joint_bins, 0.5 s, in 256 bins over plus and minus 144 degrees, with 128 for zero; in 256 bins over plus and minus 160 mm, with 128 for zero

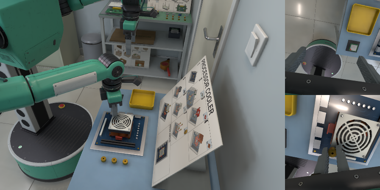R joints 94 38 -96 98 -88 86 -159, 609 -173 79, 1 0 -100, 62 -78 1, 16. L joints 108 30 -92 99 107 -95 84, 559 94 225, 0 0 -100, 26 -97 0, 110. Torso joints 507. Camera 909 -684 675, -26 71 -66, 93 37 4

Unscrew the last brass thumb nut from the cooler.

128 128 128 128 128 128 155 71 128 128 128 128 128 128 128 255 130
